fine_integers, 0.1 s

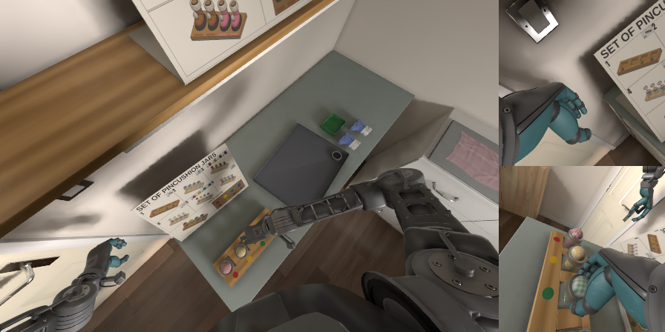R 186 -35 83, 1 0 -100, -1 100 0, 53, tips 15 12 124, 24 80 125, 6 80 126, -10 41 66. L 296 428 209, 0 2 -100, -96 -28 -1, 29, tips 15 -25 124, 24 -69 125, 6 -69 126, -10 -40 66. Base. Head -19 69. Camera 213 -18 871, 34 -12 -93, -33 -94 0
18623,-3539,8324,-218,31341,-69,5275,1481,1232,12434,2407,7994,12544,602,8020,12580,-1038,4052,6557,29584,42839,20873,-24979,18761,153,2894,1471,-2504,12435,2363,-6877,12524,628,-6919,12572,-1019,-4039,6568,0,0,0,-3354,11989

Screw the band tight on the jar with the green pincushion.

18649,-3478,8334,349,31366,-64,3769,1482,1337,12431,2403,7632,12540,602,7920,12530,-1036,4026,6525,29588,42851,20878,-24979,18762,151,2936,1460,-2477,12439,2344,-6924,12589,626,-6936,12578,-1017,-4039,6578,10,-14,-3,-3341,11985
